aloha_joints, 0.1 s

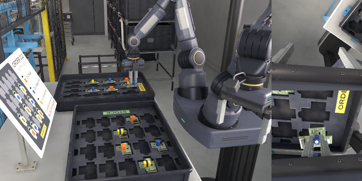R joints -19 15 -34 122 -16 42 79, 350 -291 128, 0 1 -100, -99 -16 0, 15. L joints 18 -17 -28 107 -23 75 -14, 187 484 275, 0 -1 -100, 48 -88 0, 110. Torso joints 516. Base. Camera 554 1011 624, -15 -91 -39, -99 16 1
[0.310, -0.305, -0.486, 1.865, -0.394, 1.311, -0.242, 1.00, -0.333, 0.258, -0.597, 2.129, -0.282, 0.738, 1.374, 0.13, 0.516, 0.000, 0.000, 0.000]

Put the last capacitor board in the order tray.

[0.310, -0.305, -0.486, 1.866, -0.395, 1.311, -0.241, 1.00, -0.216, 0.296, -0.630, 2.089, -0.237, 0.691, 1.307, 0.08, 0.516, 0.000, 0.000, 0.000]
